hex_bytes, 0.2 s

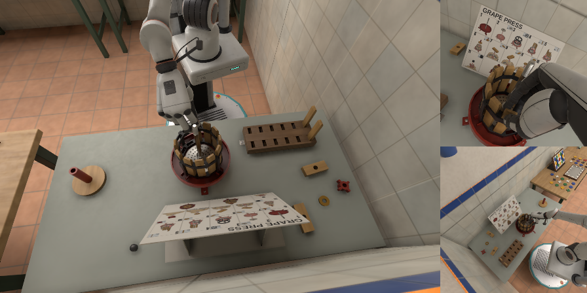R -92 608 432, 24 97 -1, 6 -3 -100, 5, tips 21 53 176, 34 79 178, 9 81 177, -14 61 79, -31 59 72. Base. Camera 806, 0 88 48, 100 0 0

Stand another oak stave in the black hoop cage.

8047FF811800800800FFF7DA6A88808288A584680A892848800800800800800800800800800
